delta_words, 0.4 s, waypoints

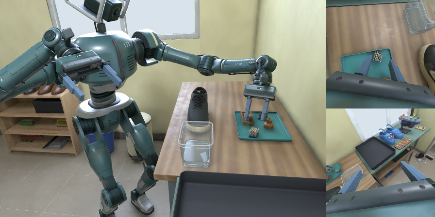R -182 203 600, 64 53 -55, -65 0 -76, 110. L 323 436 826, -29 85 -45, -84 1 55, 48. Base. Camera 517, -3 42 91, 100 7 0

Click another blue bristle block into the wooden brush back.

R down 1 near 1 tipaway 0 L left 2 down 1 near 18 tipaway 2 cw 4 tipright 1 B500500500
